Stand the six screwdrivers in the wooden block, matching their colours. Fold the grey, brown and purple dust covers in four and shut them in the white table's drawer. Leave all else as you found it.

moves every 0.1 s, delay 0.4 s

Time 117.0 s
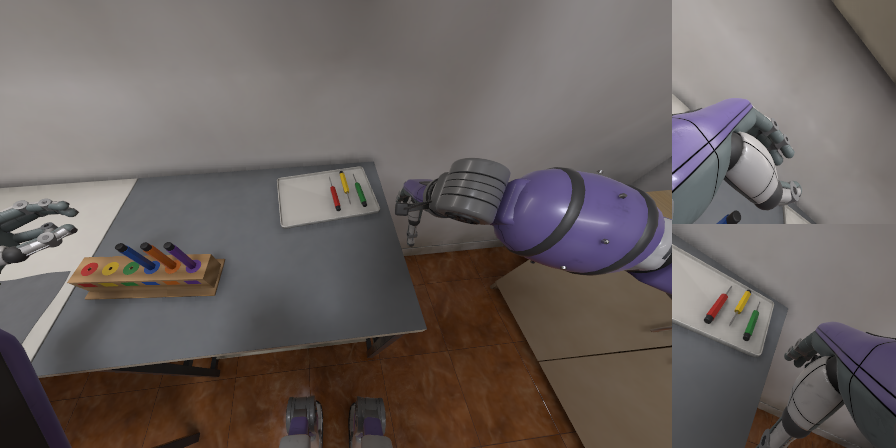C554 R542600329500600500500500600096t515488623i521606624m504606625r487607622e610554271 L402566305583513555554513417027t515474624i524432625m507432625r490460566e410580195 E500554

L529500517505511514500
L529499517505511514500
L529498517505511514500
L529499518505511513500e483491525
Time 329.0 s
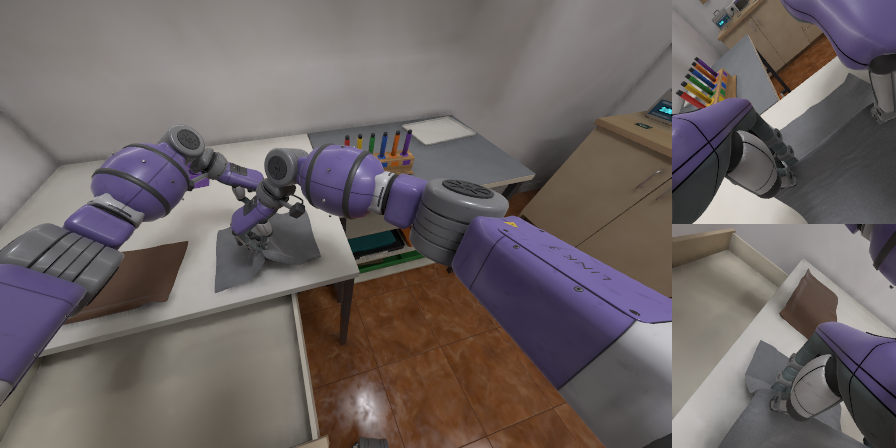C548 R456606331500600500403500474000t516537625i521551625m509552625r487549623e541550302 L447606365499600504403500474000t515462624i524447626m507448625r490457556e415560288 E500549

hold
hold
hold
R500495499 L500494500
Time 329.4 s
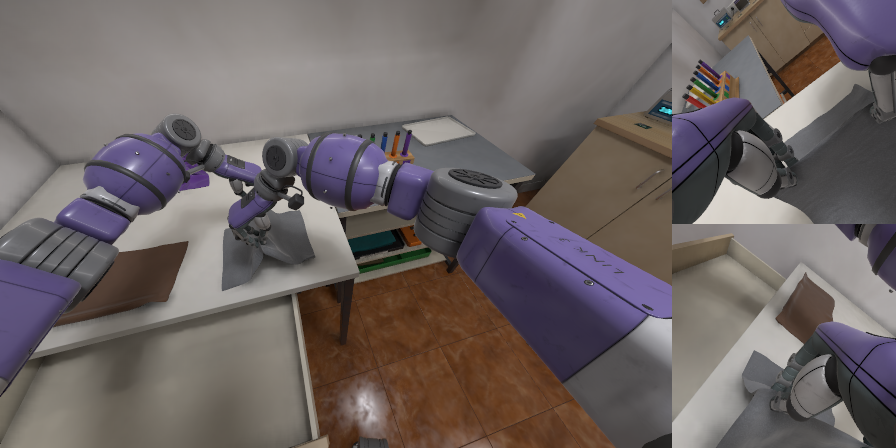C548 R456603331500600500403500474000t516537625i521551625m509552625r487549623e541549303 L447603365498600504403499474000t515462624i524447626m507448625r490457556e415558288 E500549

R500488499500500499500 L500488499
R501482498 L500482499
R501479497 L501479498
R501478498 L501477498
R500477498 L500477498
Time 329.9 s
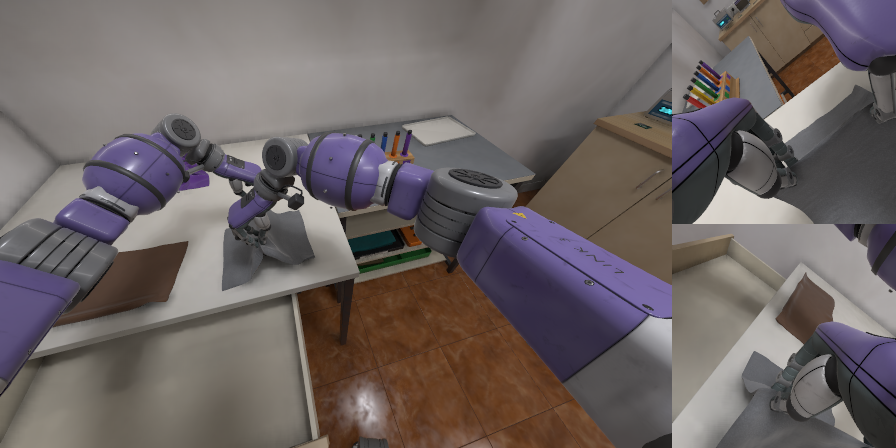C548 R456601331500600500403500474000t516537625i521551625m509552625r487549623e542548303 L447601365498600504403499474000t515462624i524447626m507448625r490457556e414558288 E500549

R500477498 L500477498
R500477497 L501478498
R500477498e503486503 L501478498500500499500
R500478498e503486503 L500478498e495489501
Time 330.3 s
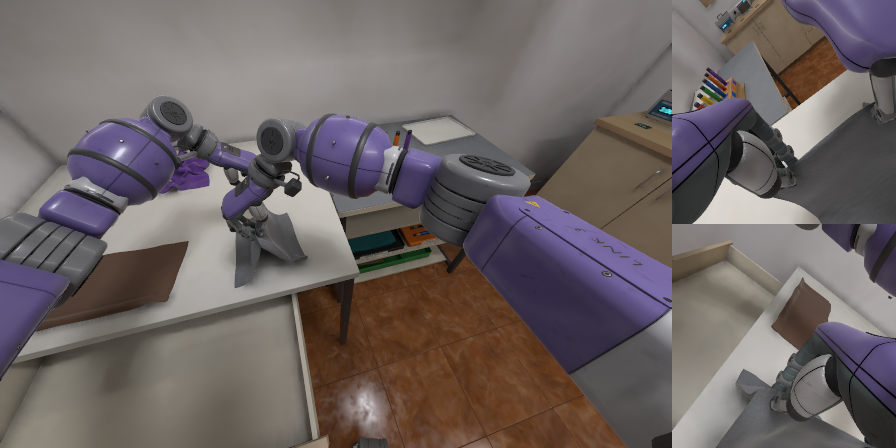C548 R456592330501600500403501474000t516537625i521551625m509552625r487549623e543543304 L447592364498600504403499474000t515462624i524447626m507448625r490457556e412555288 E500549

R500481498e502490501 L500480498
R501483499e501491501 L500483499
R501488499e501493501 L501489499
R500491499 L501491499
